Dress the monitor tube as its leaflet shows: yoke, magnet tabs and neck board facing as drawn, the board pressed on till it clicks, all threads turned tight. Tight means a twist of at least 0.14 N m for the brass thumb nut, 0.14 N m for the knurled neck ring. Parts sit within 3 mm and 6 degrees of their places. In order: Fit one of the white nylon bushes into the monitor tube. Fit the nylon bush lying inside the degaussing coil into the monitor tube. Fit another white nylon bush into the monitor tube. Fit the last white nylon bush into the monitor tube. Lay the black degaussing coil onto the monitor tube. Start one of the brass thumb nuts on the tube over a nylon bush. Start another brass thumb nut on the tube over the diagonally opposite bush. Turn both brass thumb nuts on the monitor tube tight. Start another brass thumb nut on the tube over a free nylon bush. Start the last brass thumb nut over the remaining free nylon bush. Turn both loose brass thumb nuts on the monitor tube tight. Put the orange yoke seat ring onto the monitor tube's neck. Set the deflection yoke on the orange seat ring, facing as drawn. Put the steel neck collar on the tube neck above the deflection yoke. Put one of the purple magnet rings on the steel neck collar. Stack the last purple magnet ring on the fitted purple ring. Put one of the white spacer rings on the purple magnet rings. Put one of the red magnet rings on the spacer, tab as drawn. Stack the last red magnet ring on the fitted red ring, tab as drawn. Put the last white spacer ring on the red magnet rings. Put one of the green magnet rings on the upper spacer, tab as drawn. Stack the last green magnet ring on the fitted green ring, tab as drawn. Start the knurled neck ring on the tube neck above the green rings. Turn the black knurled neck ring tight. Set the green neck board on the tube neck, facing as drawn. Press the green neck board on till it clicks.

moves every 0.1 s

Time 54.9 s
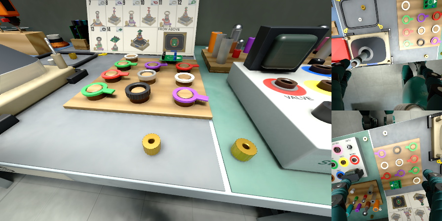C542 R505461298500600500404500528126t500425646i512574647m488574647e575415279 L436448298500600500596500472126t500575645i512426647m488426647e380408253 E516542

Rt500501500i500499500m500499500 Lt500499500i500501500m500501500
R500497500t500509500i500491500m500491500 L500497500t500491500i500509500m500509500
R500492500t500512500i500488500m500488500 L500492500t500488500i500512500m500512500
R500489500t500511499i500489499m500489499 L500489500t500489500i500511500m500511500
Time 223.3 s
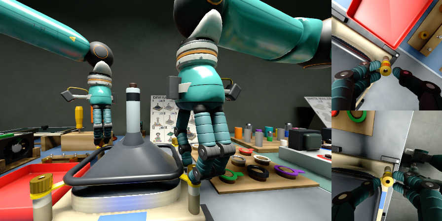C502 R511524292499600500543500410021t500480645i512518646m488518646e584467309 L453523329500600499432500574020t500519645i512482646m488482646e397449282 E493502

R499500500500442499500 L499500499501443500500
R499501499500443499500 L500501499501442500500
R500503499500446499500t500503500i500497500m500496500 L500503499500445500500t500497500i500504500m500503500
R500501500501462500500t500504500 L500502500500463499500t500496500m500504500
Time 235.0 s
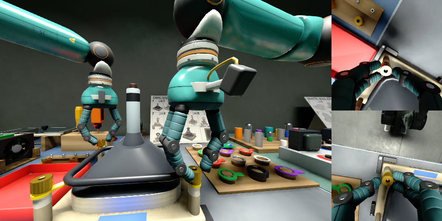C502 R512524292500600500409500458020t500481645i512518647m488518647e585467309 L453523329500600500578500563020t500519645i512482646m488482646e396453283 E493502

R499500501501441500500 L499500500501442500500
R500500500500441499500e499502501 L500500500501443500500
R500500500500442499500 L499501500500443500500
R499500500500442500500 L499500500500442500500e502493499
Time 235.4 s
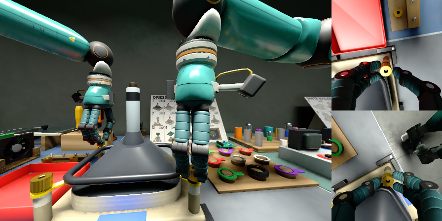C502 R512523292500600500474500403020t500481645i512518647m488518647e584468309 L453523329500600500502500600020t500519645i512482646m488482646e397450282 E493502

R499500500500442500500 L499499500500442500500
R499500500500442499500 L500500499500442500500
R499500500500442499500e498502501 L500500500501442500500
R499501500500442500500 L499500500501443500500
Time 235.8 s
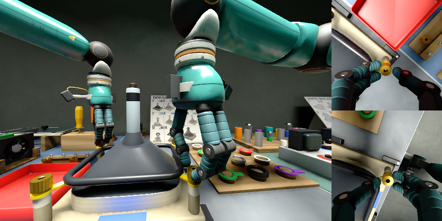C502 R511524292500600500557500418020t500481645i512518647m488518647e583470310 L453523329500600500425500566020t500519645i512482646m488482646e398448282 E493502

R500502499500442500500 L499502499500443500500e503492499
R500503499500445500500t500504500i500496500m500496500 L500503499500446499500t500496500i500503500m500503500
R500502499500462500500t500505500i500495500m500495500 L500502500500462499500i500504500
R500501500500481500500t500505500i500495500m500495500 L500501500500481500500t500495500i500504500m500504500
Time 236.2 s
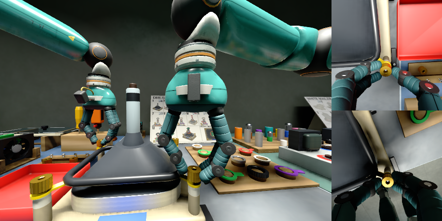C502 R511525292500600500598500479016t500483646i512516647m488516647e583472310 L453524328500600500400500498015t500517645i512484646m488484646e398446281 E493502

R500500500500493500500t500499500i500495500m500495500 L500500500500493500500t500495500i500504500m500504500
Rt500504499i500497499m500497499 Lt500501500i500499500
Rt500510496i500493497m500493497 Lt500499499i500501500m500499500
R499500500500500500500t500517493i500489495m500489495 Lt500492497i500505498m500504499
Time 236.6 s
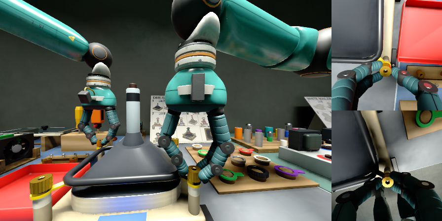C502 R511525292500600500599500485012t500485646i512513646m488514647e583472310 L453524328500600500400500492013t500516645i512485647m488486646e398445281 E493502

R500500500500504500500t500518492i500488495m500488495 L500500500500504500500t500489496i500508498m500506498
R500500500500524500500m500487494e501496500 L500500500500524500500t500488495i500508497m500508497
R500500500500546500500 L501500500500546500500t500488495i500509497
R501500500500556500500 L501500501500556500500t500488495i500509497m500508497
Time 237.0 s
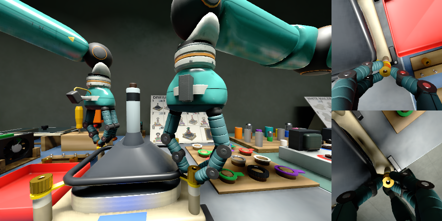C502 R511525292500600500582500443010t500486645i512512646m488513646e583471310 L453524329500600500407500537010t500514645i512486646m488487646e398447282 E493502

R501500500500558500500m500487495 L501500500500557501500t500487495i500510497m500509497e499504501
R501500500500558500500 L501500500500557501500t500486494i500511496m500509496
R501500500500558501500 L501500500500558500500t500485493m500510496
R500500500500558501500e501495499 L500500500499558500500t500484493i500512495m500510496
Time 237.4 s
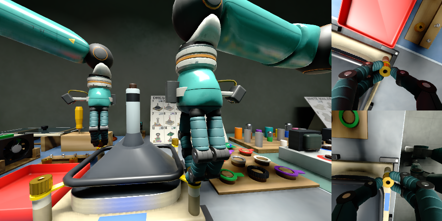C502 R512525292500600500509500400010t500486645i512512646m488513646e584470309 L453524329500600500468500595009t500513645i512486646m488488646e397450282 E493502

R500500500500558500500 L500500499500558500500m500511496
R500500500500559500500 L500500499500558500500e500503501
R500500499500559500500 L500500499500557500500
R500500499500558500500 L500500499500557501500t500483492
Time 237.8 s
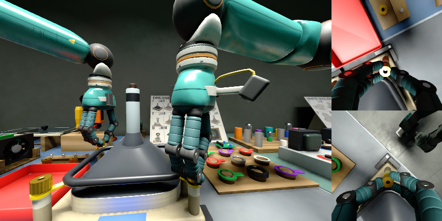C502 R512525292500600500429500430010t500486645i512512646m488513646e584468309 L453524329500600500551500586009t500514645i512487646m488488646e396452282 E493502

R500500499500558501500 L500500499500558501500
R499500500500558501500e501494499 L499500499500558500500
R499500500500558500500 L499500499499558500500
R499500500500558500500 L499500499500558500500e499503500
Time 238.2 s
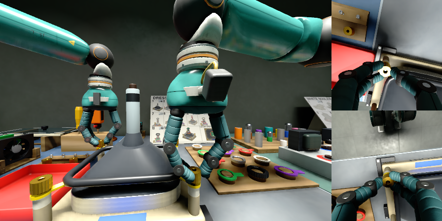C502 R512525291500600500400500509010t500486645i512512646m488513646e584467309 L454524328500600500599500516009t500513645i512487646m488488646e396455283 E493502

R499500500500558500500 L499500500500557500500
R499500500500559500500 L499500500500557500500
R499500500500559500500 L498500500500558500500e499504500
R499500500501558501500 L498500500500558500500
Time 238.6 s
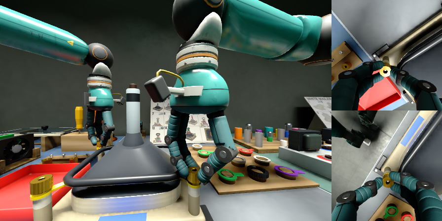C502 R512525291500600500443500582010t500486645i512512646m488513646e584466309 L454524328500600500576500435009t500513645i512487646m488488646e395457283 E493502

R499500501501558501500e500492499 L499500500500557500500
R499500501500558500500 L499500501500557500500
R499500501499558500500 L499500501500558500500e500501501
R499500501500559500500 L499500501500558500500
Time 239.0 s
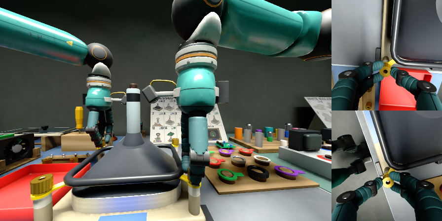C502 R511525291500600500526500597010t500486645i512512646m488513646e584463309 L453524328500600500501500400009t500513645i512487646m488488646e394458283 E493502

R499500501500555500500t500513495i500492497m500490497 L499500501500554500500t500488495i500509497m500508497
R500500501500538500500t500504498i500497499m500497499 L499500501500538500500t500496498i500503499m500503499
R500500501500519500500t500499500i500501500m500501500 L500500501500519500500t500501500i500499500m500499500
R500500500500507500500t500498500i500502500m500502500 L500500501500507500500t500502500i500498500m500498500
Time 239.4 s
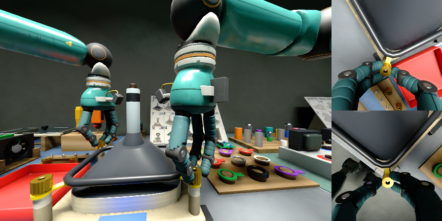C502 R511525291500600500568500574013t500484645i512513646m488515647e583463309 L453524328500600500455500411012t500516645i512485646m488487646e394460283 E493502

Rt500497500i500504500m500503500 Lt500503500i500497500m500497500
Li500497500m500496500
Lm500497500
R500500500500496500500i500502500 L501500499500496500500
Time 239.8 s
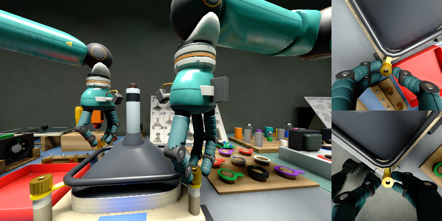C502 R511525291500600500567500574019t500481645i512516646m488517647e583463309 L453524328500600500455500411018t500518645i512483647m488483646e394460283 E493502

R501498500500476500500m500501500 L501498499500476500500t500501500
R501496500500454500500 L501496499500454500500m500499500e501493500
R501497500500444500500t500499500i500501500 L501497500500444500500t500501500e502492500
R502499499500442500500 L501499500500443500500t500501500i500499500
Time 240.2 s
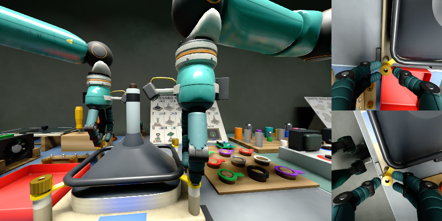C502 R512524291500600500507500600020t500481645i512518646m488518647e584463309 L453523328500600500520500402019t500519645i512482647m488482646e394458283 E493502

R501500500500442500500e503503500 L501500500500443500500
R501500501500442500500 L501500500500442500500
R501500500500442499500 L501500501500442500500m500499500e503492500
R501500500500442499500 L501500501501442500500
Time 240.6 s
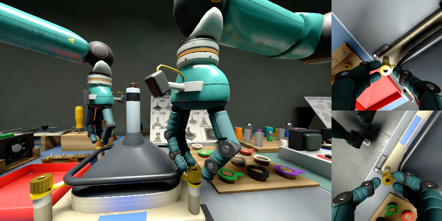C502 R512524291500600500428500569021t500480646i512518646m488518647e585465309 L454523328500600500588500452021t500519645i512481647m488482646e395455283 E493502

R500500501500442500500e501503500 L500500501501442500500
R500500501500442500500 L499500501500443500500
R500500501500441500500 L500499501500443500500
R500500501500441500500 L500500500500442500500
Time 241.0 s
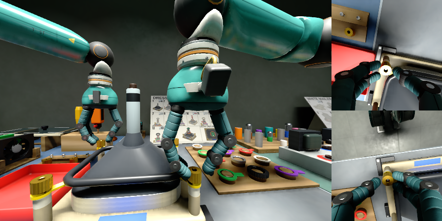C502 R512524292500600500401500489021t500480646i512518646m488518647e585467309 L454523328500600500593500536021t500519645i512481647m488481646e396454283 E493502

R500500501500442500500e499502500 L500500500500442500500e502494500
R499500501501442499500 L499500501500442500500
R499500500501442499500 L500500501501443500500
R499500500500442500500 L499500500501443500500e501495499
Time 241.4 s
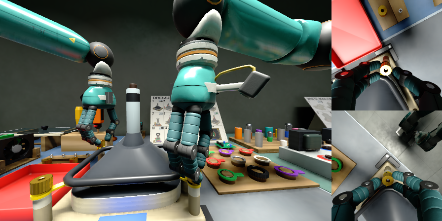C502 R512524292500600500444500417021t500480646i512518646m488518647e584468309 L454523329500600500534500594021t500519645i512481647m488481646e397452282 E493502

R500500500499442500500 L499500500500442500500
R500500500500442499500e499501500 L499500500500442500500e502493498
R499500500500442500500 L500500500500442500500
R499500500500442500500 L499500499500443500500
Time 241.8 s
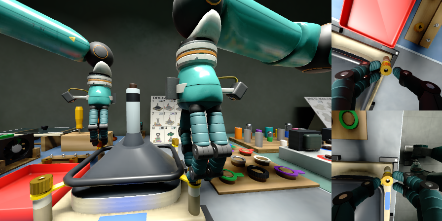C502 R512524292500600499528500404021t500480646i512518646m488518647e584470309 L453523329500600499450500586021t500519645i512481647m488481646e397449282 E493502

R499501500500442500500 L499500500501443500500e502491498
R499500500500441500500 L500500500501442500500
R500501499501441500500 L500501499500442500500
R500503499501445500500t500504500i500497500m500495500e499502500 L500503499500446499500t500496500i500504500m500503500
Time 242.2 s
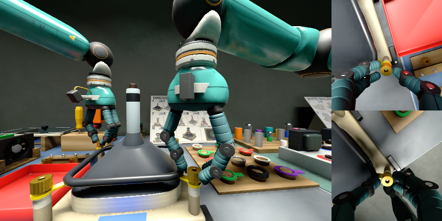C502 R511524292500600500592500460021t500480646i512518646m488518647e584472310 L453524328500600500402500518021t500519645i512481647m488482646e398446282 E493502

R500503500500463499500t500505500i500496500 L500502500500463500500t500495500i500505500m500504500
R500501500500481499500t500505500i500496500m500494500 L499501500500481500500t500495500i500505500
R500500500500493500500t500501500i500496500m500499500 L500500500500493500500t500501500i500505500m500504500
Ri500496500 L500500499500498500500t500501500i500501500m500504501
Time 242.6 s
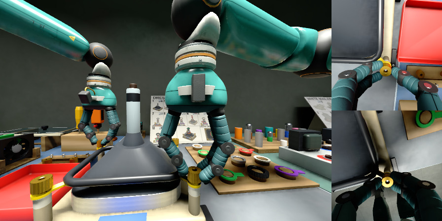C502 R511525292500600500599500485014t500483646i512514646m488515647e583472310 L453524328500600500400500492015t500517646i512486647m488485646e399445282 E493502

Rt500504499i500499500m500496499 Lt500496499i500503499m500501500
Rt500511496i500495498m500491497 Lt500487496i500506497m500505498
R500500500500504500500t500514494i500493497m500489496 L500500500500504500500i500507497m500505497
R500500500500524500500 L500500501500524500500t500488495i500508497m500507497
